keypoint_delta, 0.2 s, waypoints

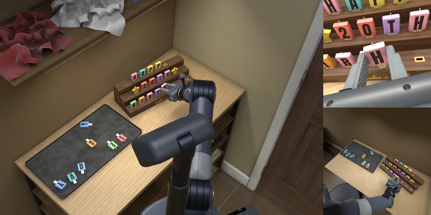R 69 1352 1348, -62 42 66, 70 -9 71, 31. Base. Camera 1461, 3 74 67, 100 -4 0

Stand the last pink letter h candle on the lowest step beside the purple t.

R506517518507483522508489509
